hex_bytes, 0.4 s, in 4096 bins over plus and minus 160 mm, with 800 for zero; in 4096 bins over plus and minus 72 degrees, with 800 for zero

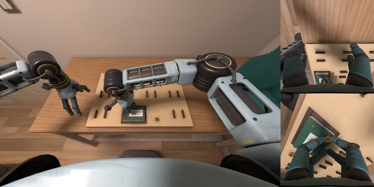R -61 479 243, 12 99 10, -65 0 76, 12, tips 18 -12 131, 19 16 131, -19 6 127, -19 -5 127. L -291 428 243, 0 100 0, 1 0 100, 112, tips 19 65 131, 19 -65 131, -19 -66 131, -19 65 131. Base. Head 0 56. Camera 538, 0 83 56, 100 0 0

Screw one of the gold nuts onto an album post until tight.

84F7527EF8E6805D7AFF87FE7CA82980084F83B80085583F8007B583C800800800800800800000800800800800800800800800800800800800800800800800800
